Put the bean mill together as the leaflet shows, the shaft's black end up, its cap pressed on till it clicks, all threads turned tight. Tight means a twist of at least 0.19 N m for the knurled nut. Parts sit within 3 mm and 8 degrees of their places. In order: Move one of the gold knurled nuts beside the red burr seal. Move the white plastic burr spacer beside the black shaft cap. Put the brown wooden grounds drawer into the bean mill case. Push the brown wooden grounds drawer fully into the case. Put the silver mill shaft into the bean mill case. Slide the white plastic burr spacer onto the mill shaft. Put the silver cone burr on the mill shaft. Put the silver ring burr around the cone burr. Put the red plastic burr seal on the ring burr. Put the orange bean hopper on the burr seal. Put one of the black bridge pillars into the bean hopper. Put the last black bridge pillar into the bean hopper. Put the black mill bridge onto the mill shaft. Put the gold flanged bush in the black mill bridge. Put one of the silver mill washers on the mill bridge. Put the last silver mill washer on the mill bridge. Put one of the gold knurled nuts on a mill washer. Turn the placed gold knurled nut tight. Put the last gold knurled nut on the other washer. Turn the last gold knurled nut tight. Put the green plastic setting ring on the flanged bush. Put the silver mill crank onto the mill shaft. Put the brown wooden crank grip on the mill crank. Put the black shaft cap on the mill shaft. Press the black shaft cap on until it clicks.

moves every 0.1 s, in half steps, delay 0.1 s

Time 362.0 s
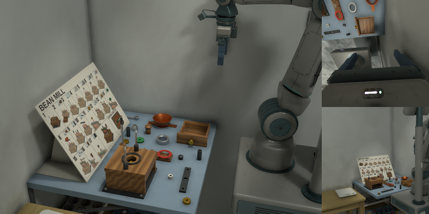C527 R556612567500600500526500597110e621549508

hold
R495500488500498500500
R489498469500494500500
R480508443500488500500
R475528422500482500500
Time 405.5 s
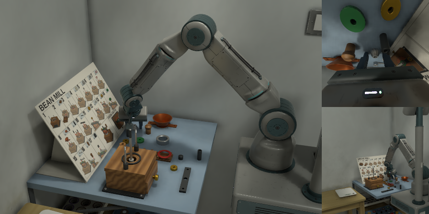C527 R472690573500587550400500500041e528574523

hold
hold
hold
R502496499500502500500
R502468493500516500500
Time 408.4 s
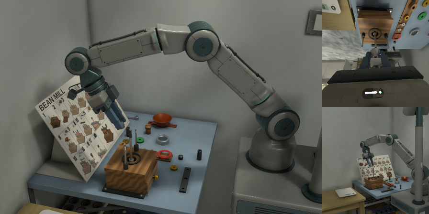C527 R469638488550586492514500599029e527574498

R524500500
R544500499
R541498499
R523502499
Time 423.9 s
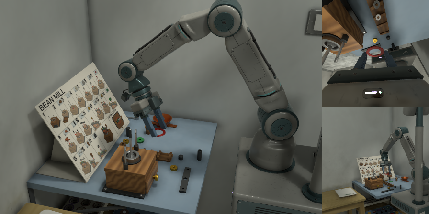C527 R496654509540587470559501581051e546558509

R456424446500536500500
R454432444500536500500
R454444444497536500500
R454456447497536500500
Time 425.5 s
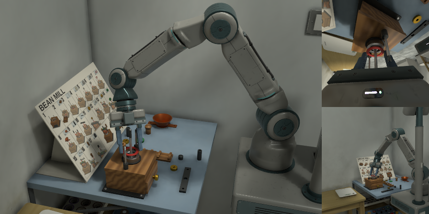C527 R476663486512586451597501526051e540562503

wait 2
R500500500
R502504499
R502506499499500498500
hold
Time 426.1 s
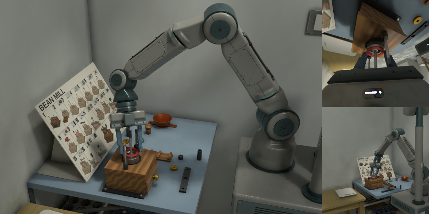C527 R476663486512586451597501526051e540562503

hold
R500500500
hold
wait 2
R500500500502500499510
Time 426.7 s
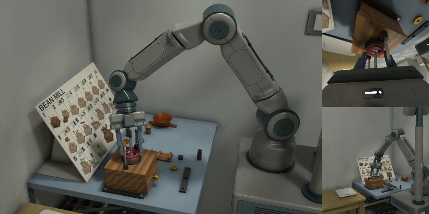C527 R476663486513586451597500526051e540563503

R500500500502500499509
hold
hold
R500494516501500502500
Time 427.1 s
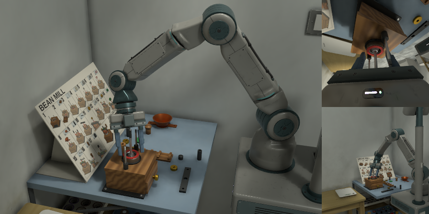C527 R476663486513586451597500526060e540563502

R498484547508502503500
R503478577514504504500
R510482594515504503500
R515492603515504503500
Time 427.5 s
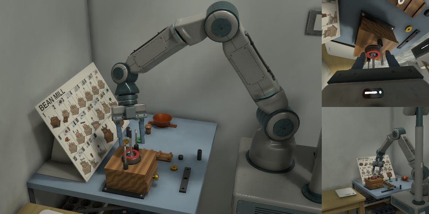C527 R477660500510590458597500524060e543560505

R519500605514504504500
R524504604514502504505
R528508603513502502500
R529512601513502502509
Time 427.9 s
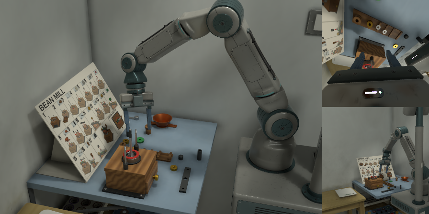C527 R482661523507594467598500521065e546559510

R528514603513504502500
R529516601513504502508
R531518600513504502500
R533520599514502504508
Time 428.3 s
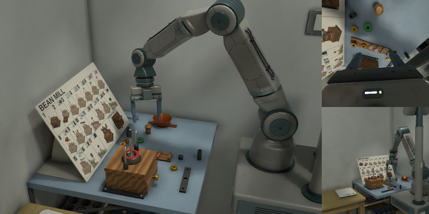C527 R488664544505597476598500519082e546559516

R533524599515502503500
R533528599514504501508
R531530597514504501500e484514524
R531534594515504503500e483514523
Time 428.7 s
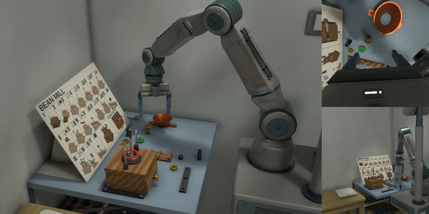C527 R496670566503599485599500516097e544561522

R531538587518504503500
R525540571518504503500
R516536547515504503500
R507526523511502501500
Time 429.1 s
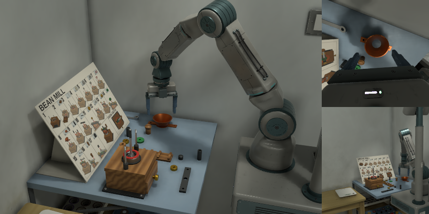C527 R501679581500600498599500513097e541564526

hold
hold
R500498500501500502500
R500500500
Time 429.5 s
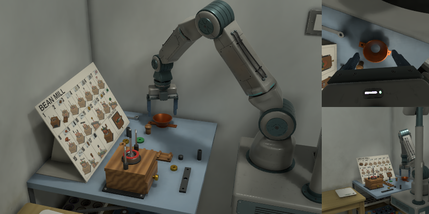C527 R501680582500600500599500513097e540565526

hold
hold
R500514497
R502528496499502498500
R502532496
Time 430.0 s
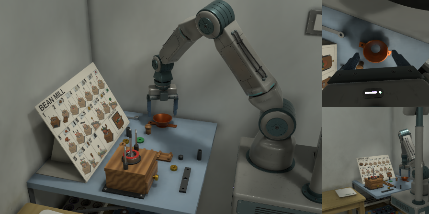C527 R501682581500600500599500513097e539566527

R502524499
R501512502
hold
R500500500
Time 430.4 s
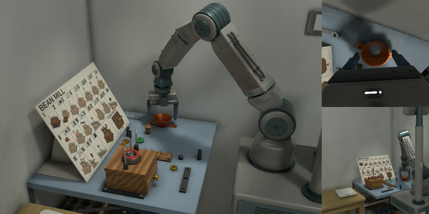C527 R502686581501600500599499512097e538567528

hold
R500500500500500500460
R500500500500500500460
R500500500500500500460
R500500500500500500490
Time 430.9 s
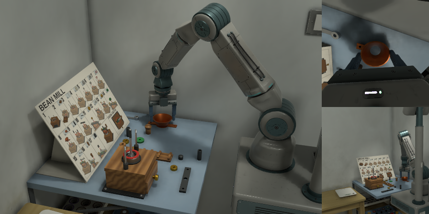C527 R502686581501600500599500512083e538567528

R500494500500498500490
R498468494500486500490
R496436483501474502500
R492416467500468500500
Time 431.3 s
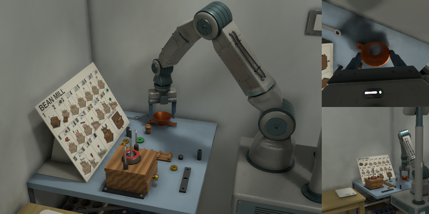C527 R501677579500600500597500525083e542564526

R489412454500464500500
R484416442500466500500
R483420435500468500500
R481424429499468498500
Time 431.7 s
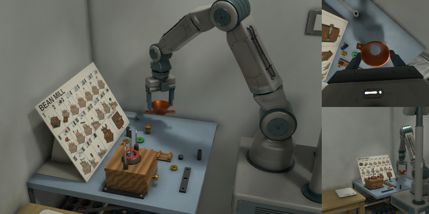C527 R498661568500600500589500546083e553555517

R480428425499468498500
R479432420500470500500
R479434418500470500500
R478438416500470500500
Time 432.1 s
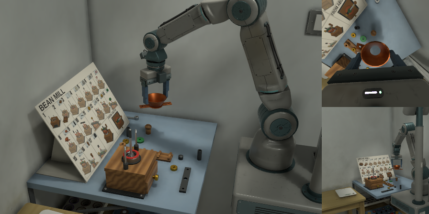C527 R493644549500600501574499567083e563551511

R478442416500470500500
R477446412497470500500
R477450409497470500500
R476454407500470500500
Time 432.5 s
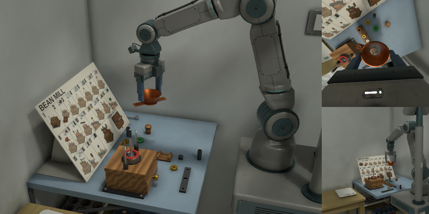C527 R488633530500600500557500582083e568549507

R476458407500468500500
R476466405500466500500
R473474404500466500500
R474482406500464500500
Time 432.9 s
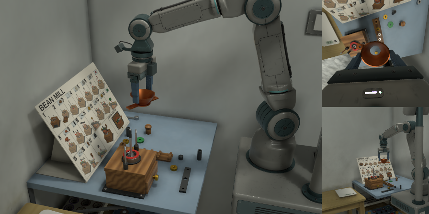C527 R483627512500600501537499593083e568549504

R477494412500464500500
R479508420500464500500
R481524429500464500500
R484544442498464501500
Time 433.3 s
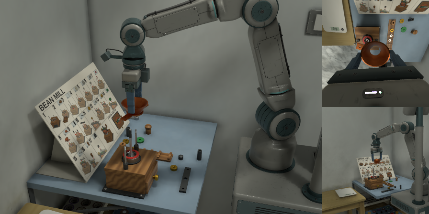C527 R478628494500600501511499599083e564550500

R489556457498466501500
R492560472500470500500
R495554488500478500500
R499534496500488500500
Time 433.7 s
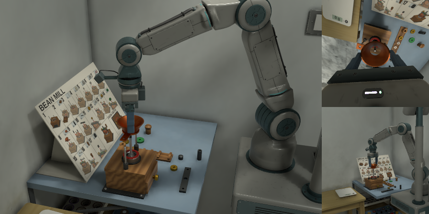C527 R476641488500600501488499599083e559552498

hold
hold
hold
hold
R500502503499500498500
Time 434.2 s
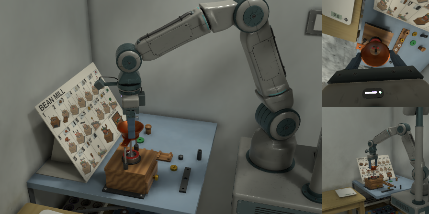C527 R476642488500600501487499599083e558553498

R498504504
R498508504
R498508501
R500510500
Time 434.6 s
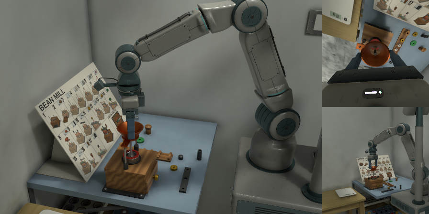C527 R476644488500600500487500599083e557553498

R501510502
R501508502
hold
hold
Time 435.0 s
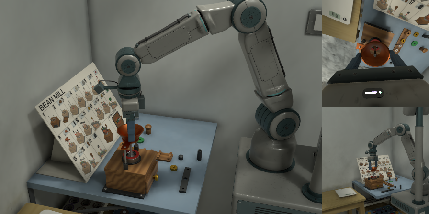C527 R476645488501600500487500599083e556553498

hold
R500518500
R500538500
R500550500
R500550500
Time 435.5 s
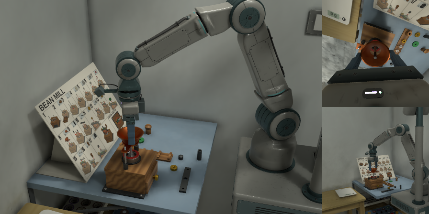C527 R476652488501600500487500599083e554555497

R500540500
R500530500
R500516500
hold
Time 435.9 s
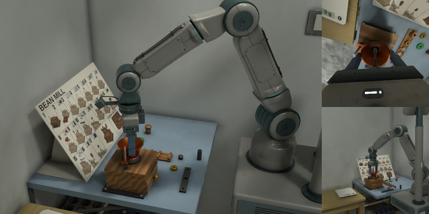C527 R476659488501600500487500599083e551556497

hold
R500500500502500499510
R500500500502500499509
hold
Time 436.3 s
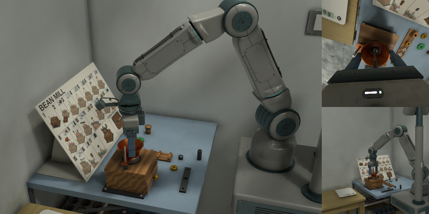C527 R476659488501600500487500599093e551556497

hold
R500492500
R500460503
R499424508
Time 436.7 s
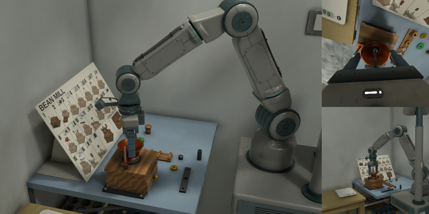C527 R475653488501600501487500599092e552555497

R498404523
R496406538
R493426562
R488450584500500500490
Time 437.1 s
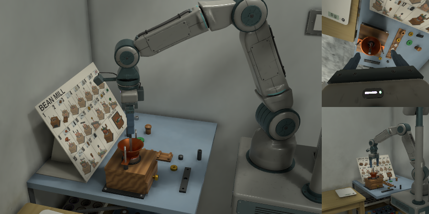C527 R475637496501600501487500599092e558552501

R486486597
R487514601500500500476e483508517
R486536600
R487548596500500500486
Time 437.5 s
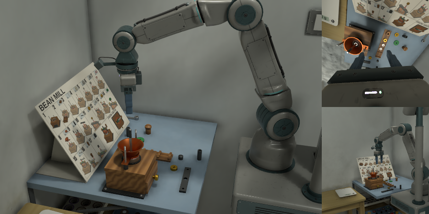C527 R472638517501600500487500599067e555554505

R488558593
R489562589501500502486
R490566583
R490570580500500500491
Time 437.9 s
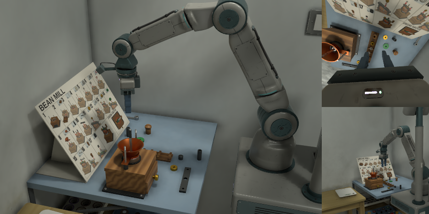C527 R470651537500600500487500599039e547558511

R489574579500500500500
R490578574
R492578567
R493576559
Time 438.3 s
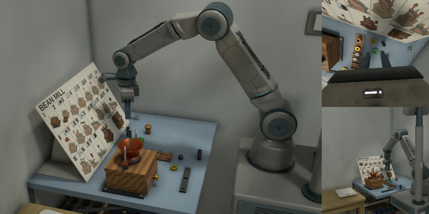C527 R468668553501600500487500599030e537566519

R496564541
R498546523
R499522508
hold
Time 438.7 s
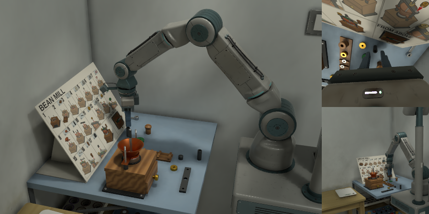C527 R467678559501600500487500599030e532571524

R500500500
hold
R500502500
R499512498
R497524497
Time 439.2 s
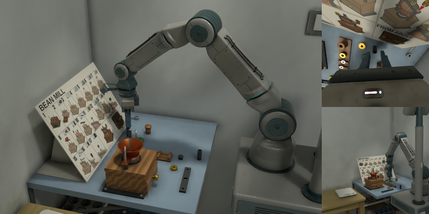C527 R467678559500600500487500599030e531572524

R499526498498498501500
R500520500
R501510502
hold
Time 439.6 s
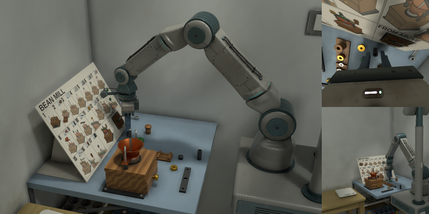C527 R467683558500600499486500599030e530573525

hold
hold
R500500500500500500470
hold
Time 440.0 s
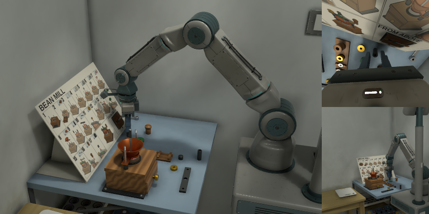C527 R467683558500600500486500599015e530573525

hold
hold
R502486493
R503460479500498500500
R509436461500496500500
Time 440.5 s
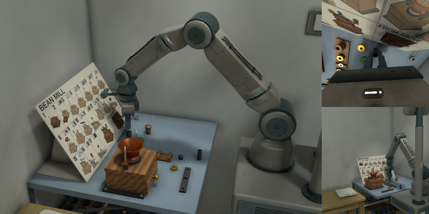C527 R467681557500600499486500599015e532571523

R513426444500496500500
R515426432500496500500
R515428426500496500500
R516432423499496498500
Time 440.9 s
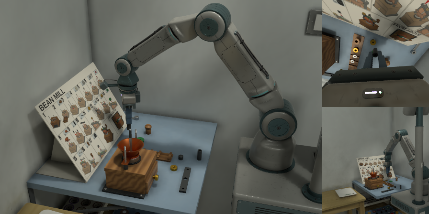C527 R470664543499600500483500598015e542562515

R517434422499496498500
R517438419
R517438416500496500500
R517440416
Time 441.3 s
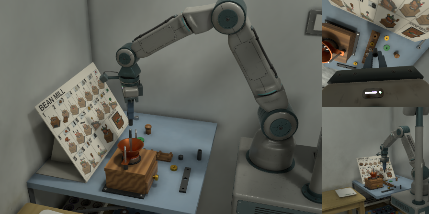C527 R473650525500600500480500598015e552555508

R517444416499496498500
R517450416499496498500
R517458416500494500500
R515476429500494500500
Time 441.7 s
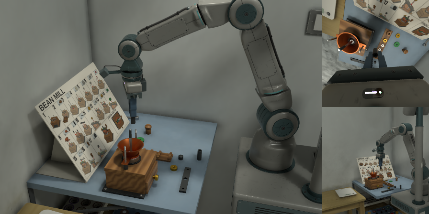C527 R477639507500600500477500597015e560552504

R511498451500496500500
R505508475
R501506492500498500500
hold
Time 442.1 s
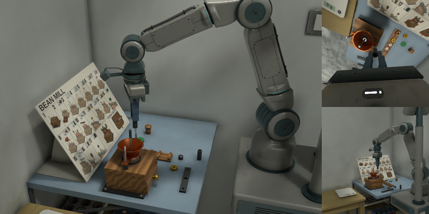C527 R479640500500600500475500597015e562551502

hold
hold
R501500502
R501502502499500498500
R503506500
